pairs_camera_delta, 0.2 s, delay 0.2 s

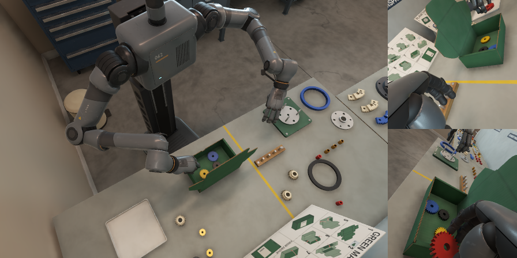R -34 168 935, -2 47 88, 97 -20 13, 43, tips 17 15 124, 26 77 125, 6 72 124, -14 43 56. L 354 -82 1048, -1 49 87, 24 -85 47, 75, tips 17 -1 124, 28 -93 125, 6 -93 124, -17 -93 121. Base. Camera 1892, 2 -47 -88

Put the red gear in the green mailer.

R: position x=+53 y=-22 z=+55 rotation rx=-0.2 ry=+0.9 rz=+0.7 grip=-15 thumb thumb_x=+2 thumb_y=+17 thumb_z=-2 index index_x=-1 index_y=-9 index_z=-1 middle middle_x=+0 middle_y=-6 middle_z=-2 ring ring_x=+0 ring_y=+0 ring_z=+0 | L: position x=+0 y=+0 z=+0 grip=+1 thumb thumb_x=+0 thumb_y=+0 thumb_z=+0 index index_x=+0 index_y=+0 index_z=+0 middle middle_x=+0 middle_y=+0 middle_z=+0 ring ring_x=+0 ring_y=+0 ring_z=+0 | base forward=+0 left=+0 turn_left=+0.0
